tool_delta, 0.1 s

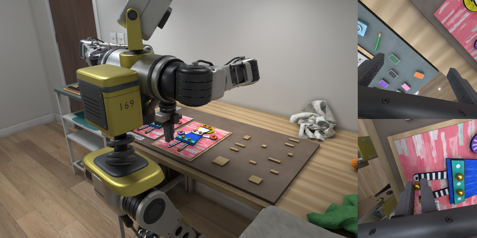R -54 497 955, 0 100 0, 66 0 75, 12. L -178 426 1401, 0 100 0, -20 0 -98, 110. Base. Camera 555, -1 40 92, 100 3 0

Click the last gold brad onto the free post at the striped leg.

R502499500500500500488 L501500500500500500500 B500500500
